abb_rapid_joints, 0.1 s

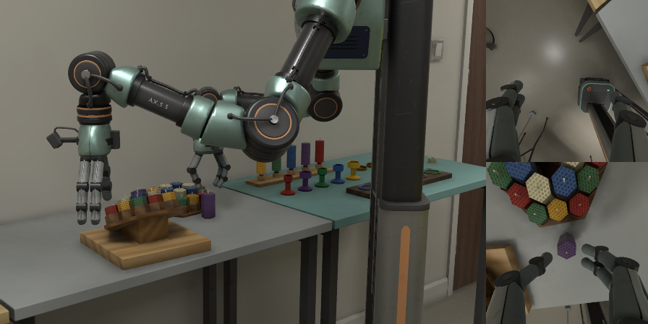R joints -12 22 109 22 -95 152, 355 -332 100, 0 0 -100, -82 -58 0, 44, tips 0 -31 145, 12 30 146, -12 29 146. L joints 20 31 93 32 -113 92, 497 410 249, 0 0 -100, 0 -100 0, 126, tips 0 75 145, 12 -74 147, -12 -74 147. Torso joints 882. Base. Camera 206 1664 608, 3 -98 -22, -100 -3 1
T_ROB_R: MoveAbsJ [-12.2,22.3,108.6,21.7,-94.8,151.7], vmax, fine, tool0;
T_ROB_R: g_MoveTo 43.5;
T_ROB_R: Set_thumb [0.0,-30.9,145.4];
T_ROB_R: Set_index [11.5,30.1,146.5];
T_ROB_R: Set_middle [-11.5,29.4,146.1];
T_ROB_L: MoveAbsJ [20.5,31.1,92.9,31.8,-112.9,91.6], vmax, fine, tool0;
T_ROB_L: g_MoveTo 126.1;
T_ROB_L: Set_thumb [0.0,75.1,145.4];
T_ROB_L: Set_index [11.5,-74.1,146.5];
T_ROB_L: Set_middle [-11.5,-74.1,146.5];
Set_torso [881.7];
Set_base [0.0,0.0,0.0];

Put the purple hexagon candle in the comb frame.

T_ROB_R: MoveAbsJ [-11.9,21.5,107.1,20.9,-93.8,153.4], vmax, fine, tool0;
T_ROB_R: g_MoveTo 43.8;
T_ROB_R: Set_thumb [0.0,-30.2,145.6];
T_ROB_R: Set_index [11.5,30.2,146.4];
T_ROB_R: Set_middle [-11.5,29.1,146.0];
Set_base [0.2,-0.1,0.0];
